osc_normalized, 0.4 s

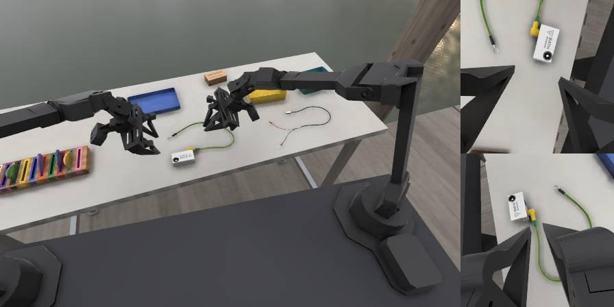R 404 -55 936, 1 65 -76, 100 2 3, 17. L 364 108 940, 5 -36 -93, -100 -4 -3, 62. Camera -134 -15 1499, 59 -12 -80, -20 -98 0

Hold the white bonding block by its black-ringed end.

[0.004, -0.067, 0.067, -0.007, 0.006, -0.002, 0.48, -0.005, 0.050, 0.069, 0.000, 0.000, 0.000, -0.86]
